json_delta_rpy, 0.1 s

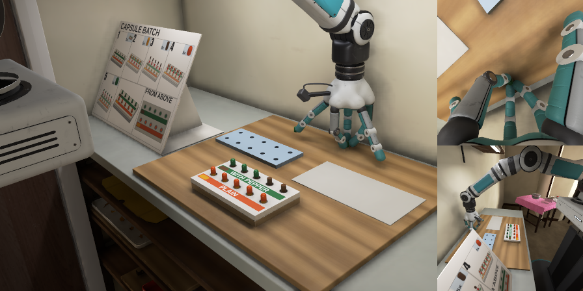R 758 -31 26, 0 0 -100, 100 1 0, 8, tips 0 -11 146, 110 -36 131, 7 10 146, -7 10 146, -108 -35 134. Base. Camera 2 -589 451, 53 74 -41, 79 -61 -8

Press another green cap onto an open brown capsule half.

{"arm": {"position": {"x": 0.2, "y": -0.3, "z": 1.4}, "grip": 0.00, "index": {"index_x": -1.5, "index_y": 0.6, "index_z": 1.5}, "little": {"little_x": 1.9, "little_y": 0.7, "little_z": 0.7}}}
